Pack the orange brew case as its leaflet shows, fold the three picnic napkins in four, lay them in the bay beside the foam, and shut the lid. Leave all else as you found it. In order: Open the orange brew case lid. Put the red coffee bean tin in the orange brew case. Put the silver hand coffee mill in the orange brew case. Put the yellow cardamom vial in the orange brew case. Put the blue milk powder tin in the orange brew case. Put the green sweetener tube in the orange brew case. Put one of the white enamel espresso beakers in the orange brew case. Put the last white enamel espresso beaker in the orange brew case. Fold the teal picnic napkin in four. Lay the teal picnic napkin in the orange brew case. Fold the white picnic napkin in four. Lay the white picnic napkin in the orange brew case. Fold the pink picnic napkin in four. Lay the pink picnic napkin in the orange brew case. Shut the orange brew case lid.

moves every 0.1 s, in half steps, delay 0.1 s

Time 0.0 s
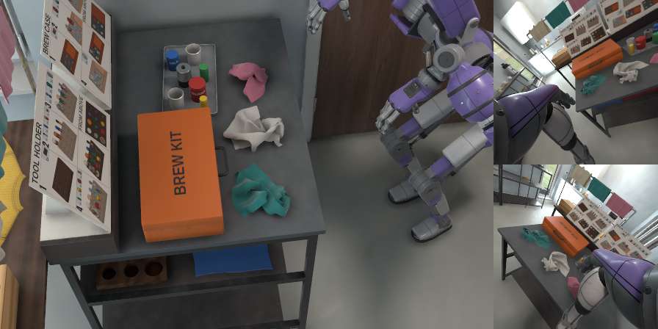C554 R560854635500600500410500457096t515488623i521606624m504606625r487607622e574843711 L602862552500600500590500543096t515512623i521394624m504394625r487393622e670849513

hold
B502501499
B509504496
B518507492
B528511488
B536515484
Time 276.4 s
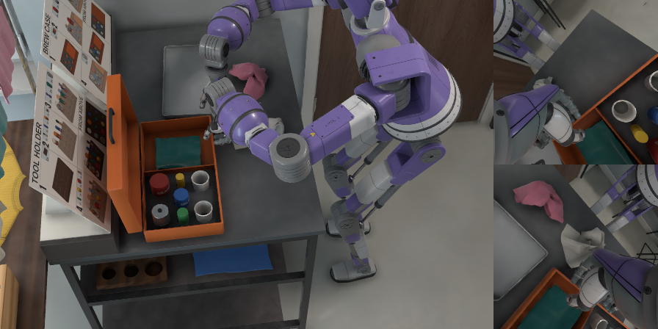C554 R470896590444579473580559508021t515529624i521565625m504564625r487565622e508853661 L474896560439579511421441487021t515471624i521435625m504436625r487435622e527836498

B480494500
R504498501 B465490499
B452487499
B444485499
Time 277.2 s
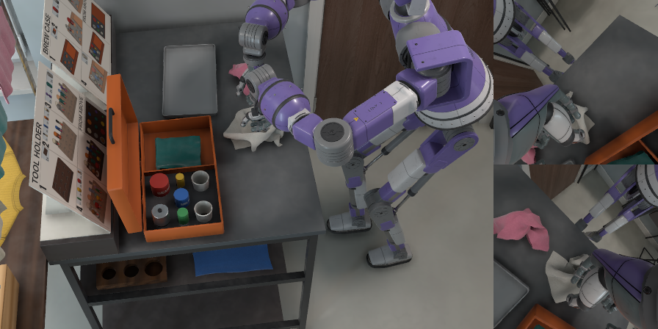C554 R503895605444578474580560507021t515529624i521565625m504564625r487565622e544853677 L507895575439579511421441488021t515471624i521435625m504436625r487435622e561836514

B467491500
B483495500
hold
hold
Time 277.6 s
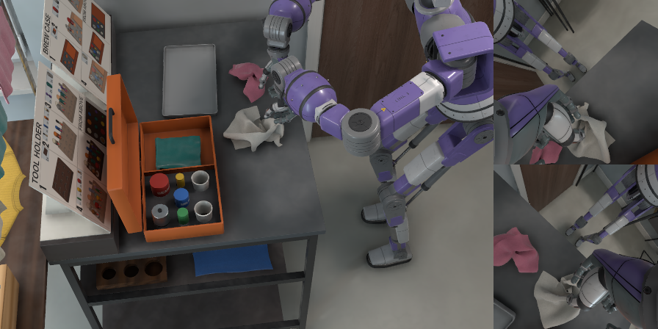C554 R515895610444578474580560507021t515529624i521565625m504564625r487565622e553853681 L518895580439579511421440488021t515471624i521435625m504436625r487435622e570836517

hold
hold
L504498501
hold
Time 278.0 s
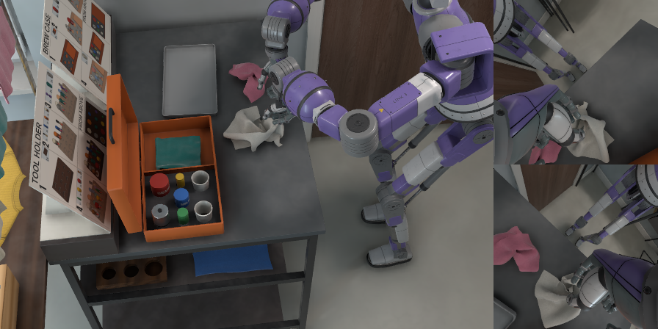C554 R513896609444579474580559507021t515529624i521565625m504564625r487565622e552853680 L517896579439579511420441487021t515471624i521435625m504436625r487435622e570836517

hold
R511496502498506496500t500497500i500503500m500503500r500504500 L494500503504494496500t500503500i500497500m500497500r500497500
R524490506494512492500t500493500i500507500m500508500r500508500 L490496507507486490500t500508500i500492500m500491500r500491500
R530486509493514490500m500507500 L489496509508482488500t500513500i500486500m500486500r500489500
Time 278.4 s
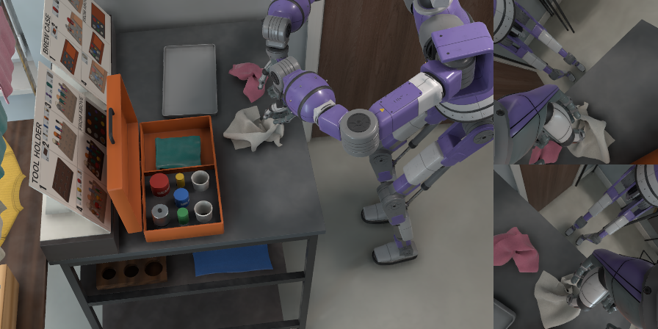C554 R515895610445579474581558505023t515527624i521566625m504566625r487566622e553854682 L517896580441580511420442484024t515473624i521434625m504434625r487434622e569836518

R529486510493514488500 L489498509508482488500t500513500i500487500m500487500r500488500
R527486509493514488500 L489498509508484488500r500491500
R527488509494514489500 L488496507508484488500
R530488509494514489500 L488496507508484488500
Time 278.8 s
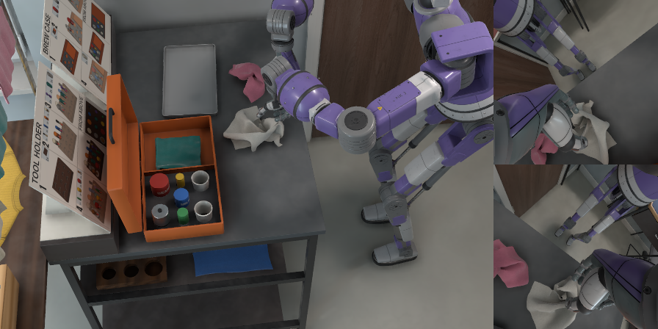C554 R522892612449583476586550492035t515522624i521572625m504572625r487572622e555854686 L514895582448585509418452469052t515486624i521420625m504420625r487420622e568837521

R530488509494514489500 L489496509508484488500
R530488509493514490500 L489498509508482488500
R527488509493514490500 L489498506508482488500
R527488509493514488500 L488498507509482487500
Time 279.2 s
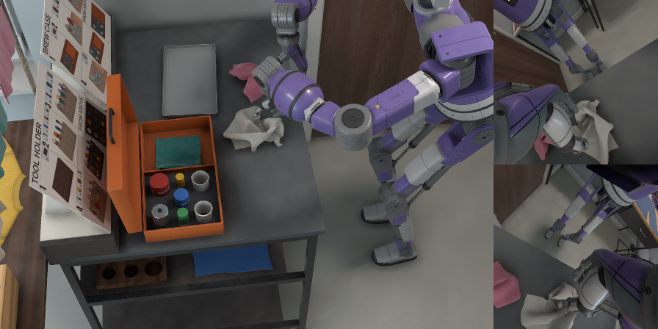C554 R528890614452585477588544482035t515522624i521572625m504572625r487572622e557855690 L512895583453588508418460458052t515487624i521420625m504420625r487419622e566838524

R526486508491514489500 L489498509508484488500
R521492506491516492500 L491504516507476487500
R514496505489516495500 L492508523505470489500
R510498504486516498500 L494512527505466489500
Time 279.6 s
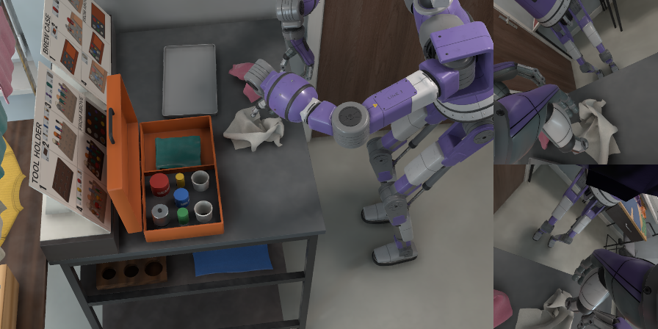C554 R532888615455586477588537470035t515522624i521572625m504572625r487572622e560856694 L511895586461592506423471444052t515487624i521420625m504420625r487419622e565840528

R509498505486518498500 L494512527507466490500e496506513
R509498505484518496500 L495514528507466490500
R510498504484516496500 L495512526505466489500
R510500504486516498500 L494514527507464487500
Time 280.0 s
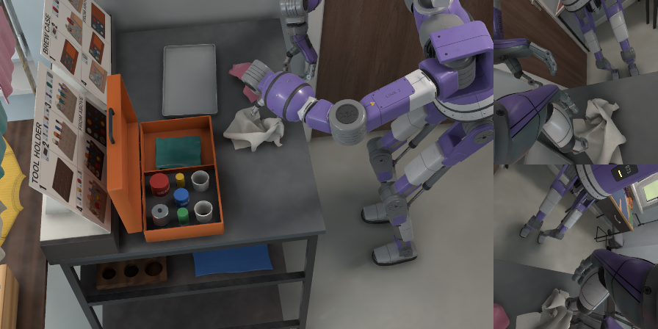C554 R534887616454585473584531455035t515522624i521572625m504572625r487572622e566858700 L510898591467594501437479425052t515487624i521420625m504420625r487419622e564841531

R509498503486518498500 L494512527507466490500
R510498504487518496500 L492512526507466490500
R510498504487516496500 L495512526505466489500
R509498505486516498500 L494512527507466487500
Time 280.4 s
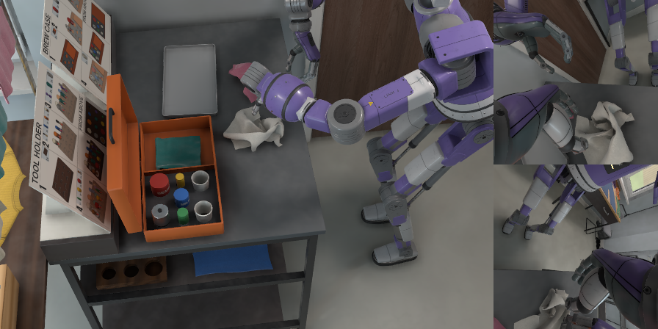C554 R536887617452583471578524442035t515522624i521572625m504572625r487572622e571859705 L508900596476597498456487411052t515487624i521420625m504420625r487419622e564844533

R509498505484518496500 L494514527508466488500
R510498504484518496500 L492514526507466490500e499506507
R510498504486516498500 L495512526505466489500
R510500504486516498500 L495512526505466489500
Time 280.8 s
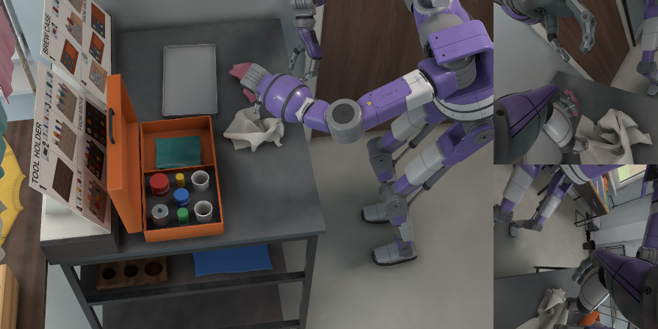C554 R538886617451581468570516431035t515522624i521572625m504572625r487572622e577860710 L507903602485599497479494403052t515487624i521420625m504420625r487419622e563846536

R510498504486518498500 L495514526507466490500
R510498504486518498500 L494514524507466490500
R510498504486518498500 L494512524507466490500
R510500504486516498500 L492512526507464487500
